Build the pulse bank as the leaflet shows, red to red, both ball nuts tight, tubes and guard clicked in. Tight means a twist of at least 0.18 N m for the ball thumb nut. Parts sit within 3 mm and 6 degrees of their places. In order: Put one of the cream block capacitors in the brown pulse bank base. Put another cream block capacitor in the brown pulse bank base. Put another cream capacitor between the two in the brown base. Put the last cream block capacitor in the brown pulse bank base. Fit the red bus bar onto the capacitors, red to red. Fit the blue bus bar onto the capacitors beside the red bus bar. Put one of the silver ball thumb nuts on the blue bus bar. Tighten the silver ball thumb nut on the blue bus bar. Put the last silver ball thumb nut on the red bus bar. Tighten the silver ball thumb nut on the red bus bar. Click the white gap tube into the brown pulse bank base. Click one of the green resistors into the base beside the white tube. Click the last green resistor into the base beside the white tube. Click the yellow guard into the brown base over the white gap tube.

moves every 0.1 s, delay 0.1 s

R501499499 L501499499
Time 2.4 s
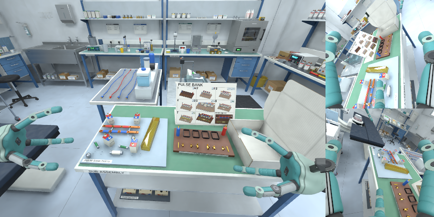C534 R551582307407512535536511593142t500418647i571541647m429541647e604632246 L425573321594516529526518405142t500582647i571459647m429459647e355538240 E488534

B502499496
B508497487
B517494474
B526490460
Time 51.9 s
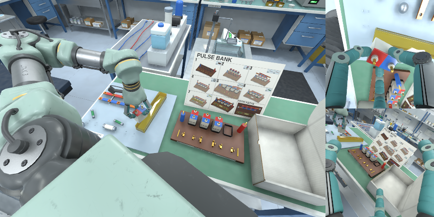C551 R590577240467512594594511531142t500418647i571541647m429541647e576627159 L472621343500600500474500597037t500526646i522487646m477486646e401552343 E539551

L555474497500537500500
L554478496500537500500
L554480497500538499500
L553483497500538499500
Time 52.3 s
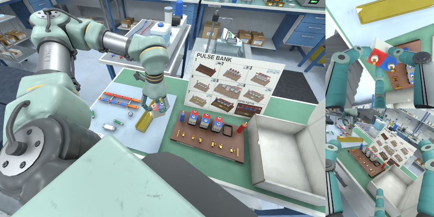C551 R590577239467512594594511531142t500418647i571541647m429541647e576627159 L493612343499600500521500598037t500526646i522487646m477486646e422544354 E539551

L552484498500537499500e557480511
L551486498500537500500
L551488498500537500500
L551489497500538500500
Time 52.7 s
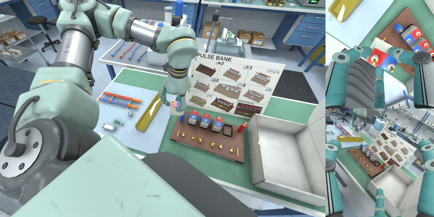C551 R590577239467512594594511531142t500418647i571541647m429541647e576627159 L512607342499600500563501577037t500526646i522487646m477486646e442536359 E539551

L551491497500538499500m516511492
L552493497500538499500
L552496498500538499500
L553499498500537500500
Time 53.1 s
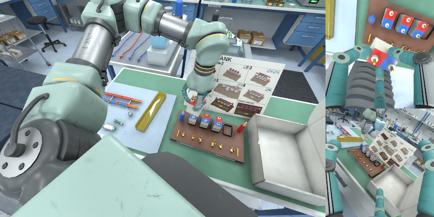C551 R590577239467512594594511531142t500418647i571541647m429541647e576627159 L531604341500600500592501540037t500527646i522487646m476486646e462532359 E539551

L553501498500537500500
L554505497500538499500
L555509498500538499500
L555516498500538499500
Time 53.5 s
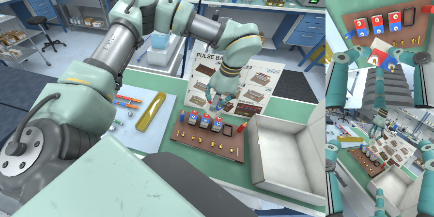C551 R590577239467512594594511531142t500418647i571541647m429541647e575627159 L551606340499600499600501493037t500527646i522487646m476487646e481531356 E539551

L555523498500538499500
L552534498500537499500
L546543498500536499500
L533549499500531499500
